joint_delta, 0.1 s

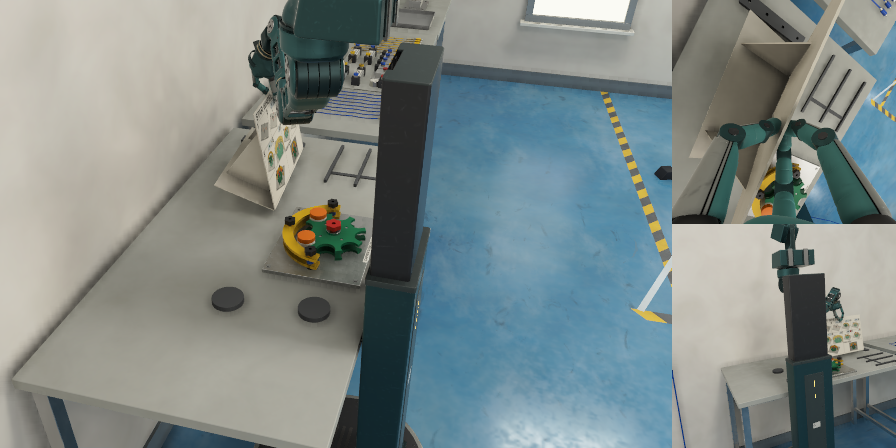R joints 64 49 75 25 -93 114, 359 -545 305, -7 -34 -94, -100 -3 8, 0, tips 0 -12 152, 4 2 152, -7 4 152. Torso joints 820. Base. Camera -248 1159 1053, 19 -81 -56, -97 -25 2

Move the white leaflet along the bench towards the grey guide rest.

R501489495501515493510t500515491i480489484m521488484 B500500500
